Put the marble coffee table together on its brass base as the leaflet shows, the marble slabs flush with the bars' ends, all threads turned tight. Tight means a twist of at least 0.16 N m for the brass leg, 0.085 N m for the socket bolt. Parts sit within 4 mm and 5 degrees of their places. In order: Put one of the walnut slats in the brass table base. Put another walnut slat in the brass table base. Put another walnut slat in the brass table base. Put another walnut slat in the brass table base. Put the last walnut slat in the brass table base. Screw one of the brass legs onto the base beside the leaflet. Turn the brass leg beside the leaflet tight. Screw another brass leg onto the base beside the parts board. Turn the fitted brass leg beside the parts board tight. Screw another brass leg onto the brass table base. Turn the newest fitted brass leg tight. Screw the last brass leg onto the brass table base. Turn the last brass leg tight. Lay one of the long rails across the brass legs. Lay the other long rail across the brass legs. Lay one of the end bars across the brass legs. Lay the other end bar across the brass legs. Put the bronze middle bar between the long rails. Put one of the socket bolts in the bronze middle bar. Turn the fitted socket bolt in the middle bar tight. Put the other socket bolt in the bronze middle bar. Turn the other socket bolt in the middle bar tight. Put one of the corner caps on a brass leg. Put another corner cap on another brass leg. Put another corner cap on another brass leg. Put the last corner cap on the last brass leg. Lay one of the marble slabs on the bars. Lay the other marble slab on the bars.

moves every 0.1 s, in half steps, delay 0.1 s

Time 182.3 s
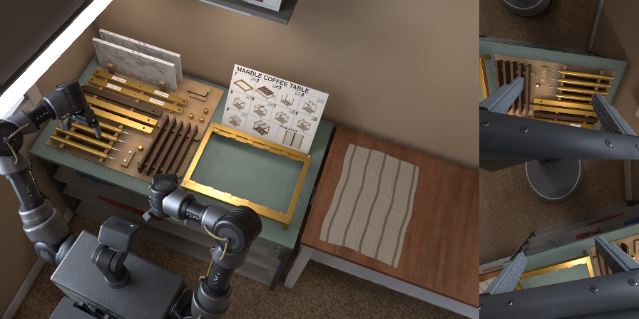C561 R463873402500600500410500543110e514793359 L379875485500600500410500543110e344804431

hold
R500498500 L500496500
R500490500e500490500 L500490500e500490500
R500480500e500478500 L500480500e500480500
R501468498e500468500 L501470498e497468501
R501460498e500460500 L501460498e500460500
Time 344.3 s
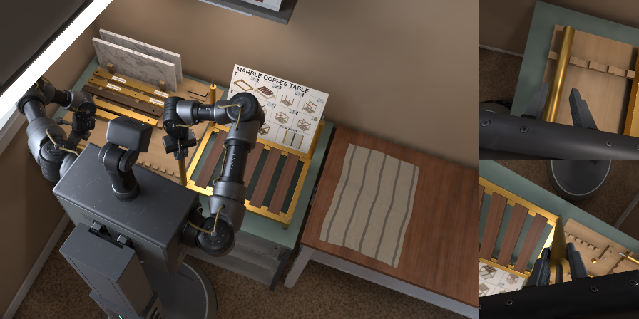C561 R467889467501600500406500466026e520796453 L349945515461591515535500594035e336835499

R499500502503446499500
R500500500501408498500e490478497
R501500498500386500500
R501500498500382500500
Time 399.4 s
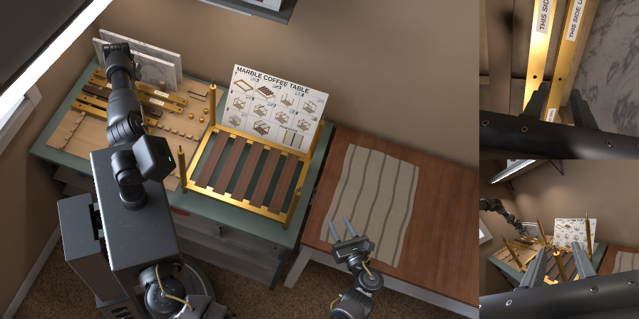C561 R594845389471514595596500529039e559814284 L406946595511595529533469589038e410832533

L505536512
L507554517
L506558521
L507552517
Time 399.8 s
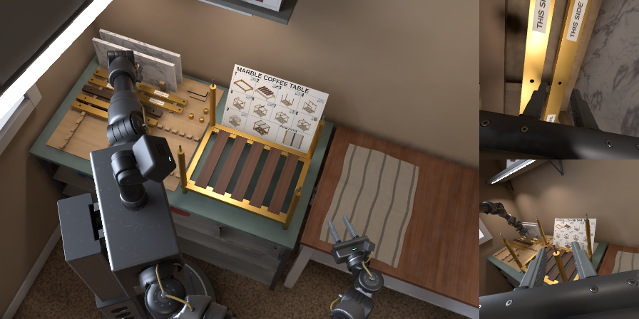C561 R594845389472514595596501529039e559814284 L407953597511595528533470589038e413848529

L505538510
L499518504
Le499540475
hold
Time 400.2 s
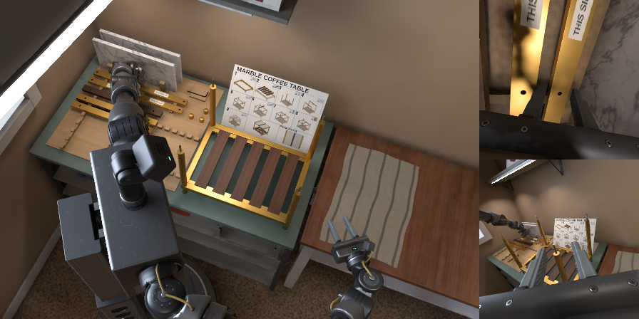C561 R594845389472514595596501529039e559814284 L408960599511595528533470589038e412863521

L500502500500500500462
hold
Le503492505
hold
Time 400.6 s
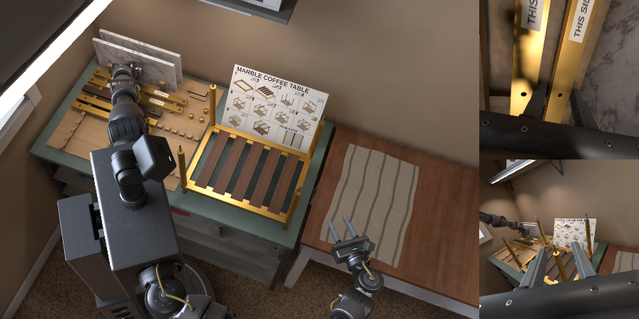C561 R594845389472514595596501529039e559814284 L407960599511595529533469589032e412865520

hold
hold
L503480503e499440535
L501460503e499392558
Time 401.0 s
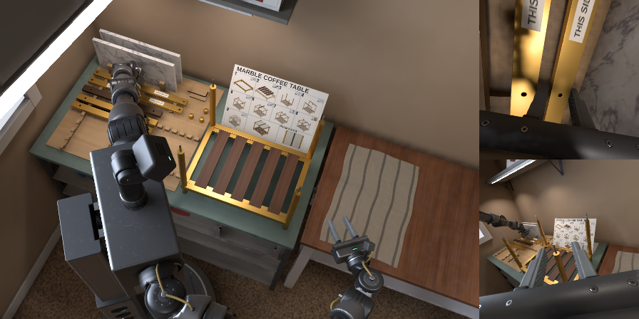C561 R594845389472514595596501529039e559814284 L407960599511595528533469589032e412864521

L504436499
L520424483496500501500
L539424470493498502500
L568452450487498500500
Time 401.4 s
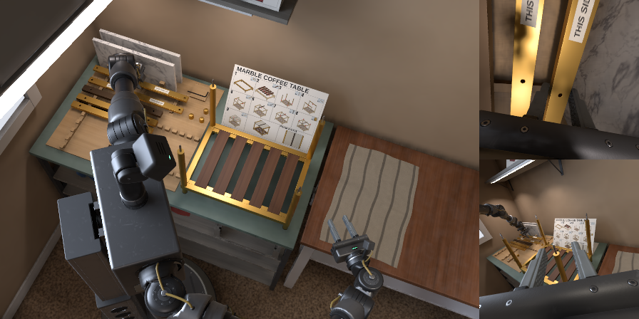C561 R594845389472514595596501529039e559814284 L410949598510596528534471590032e412834533

L591484436485500502500
L600496435484502503500
L602490440484502503500
L605482445486500504500
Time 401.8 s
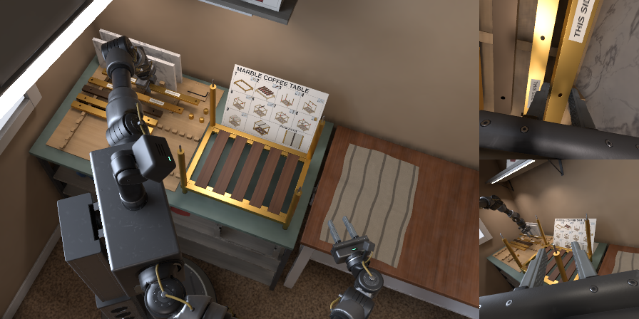C561 R594845389472514595596501529039e559814284 L424945587507598520534479592032e412827535

L608472450488500505500
L609462458489500503500
L606456468489500503500
L606448476491500503500
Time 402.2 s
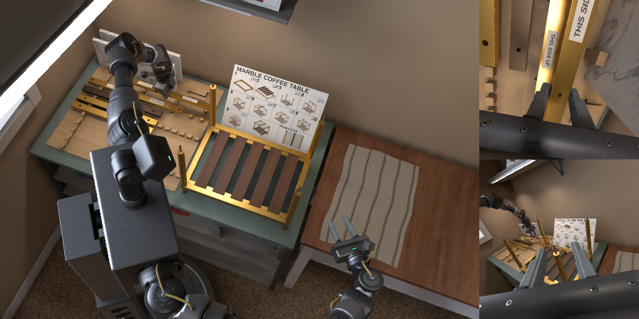C561 R594845389472514595596501529039e559814284 L445941577503599511534488593032e417825536

L604440482493500502500
L600434487496500501500
L597428490496498501500
L595426492
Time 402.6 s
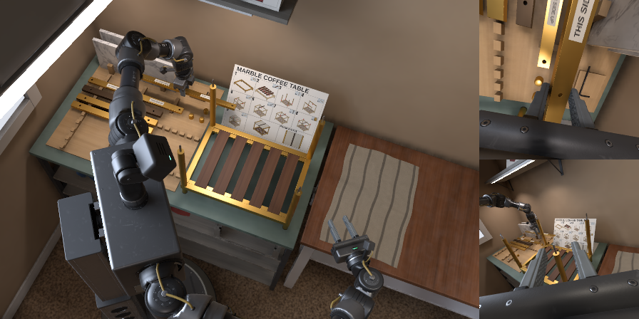C561 R594845389472514595596501529039e559814284 L467928573501600506534494594032e428824537

L594424494500496500500
L592424493502496501500e566476502
L590424492502496501500
L591424489504496499500
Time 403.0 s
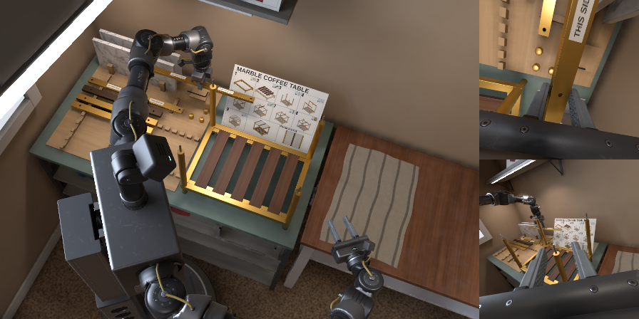C561 R594845389472514595596501529039e559814284 L483915572499600506532495595032e437822537

L590428480504496499500e567470494
Re500500500 L589428469506496500500e564458490
Re500500500 L586430460509498499500e558446489
Re500498500 L582432452511498499500e553442485
